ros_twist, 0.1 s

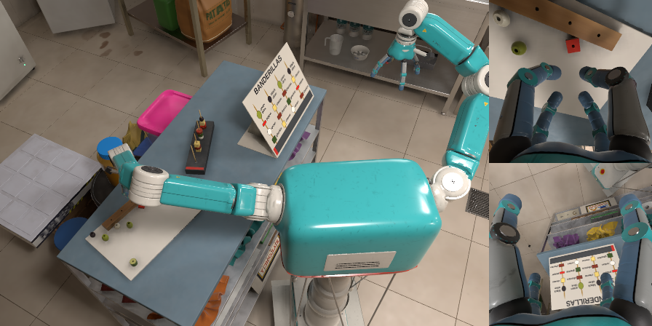R 439 -204 436, 0 0 -100, 0 100 0, 126, tips 0 -73 123, 72 0 123, 0 72 123, -72 0 123. L 237 708 116, 1 -1 -100, 91 41 1, 33, tips 0 23 123, 24 0 124, 0 -24 123, -24 0 124. Base. Camera -608 288 1313, 62 2 -78, -3 -100 -5

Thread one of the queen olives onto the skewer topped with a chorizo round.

right_twist: {linear: {x: 0.000, y: 0.000, z: 0.000}, angular: {x: 0.00, y: 0.00, z: 0.00}}
right_gripper: {position: 0.126}
right_thumb: {thumb_x: 0.000, thumb_y: 0.000, thumb_z: 0.000}
right_index: {index_x: 0.000, index_y: 0.000, index_z: 0.000}
right_middle: {middle_x: 0.000, middle_y: 0.000, middle_z: 0.000}
right_ring: {ring_x: 0.000, ring_y: 0.000, ring_z: 0.000}
left_twist: {linear: {x: -0.179, y: 0.113, z: -0.056}, angular: {x: -0.01, y: -0.01, z: 0.12}}
left_gripper: {position: 0.034}
left_thumb: {thumb_x: 0.000, thumb_y: 0.000, thumb_z: 0.000}
left_index: {index_x: 0.000, index_y: 0.000, index_z: 0.000}
left_middle: {middle_x: 0.000, middle_y: 0.000, middle_z: 0.000}
left_ring: {ring_x: 0.000, ring_y: 0.000, ring_z: 0.000}
cmd_vel: {linear: {x: 0.000, y: 0.000}, angular: {z: 0.00}}
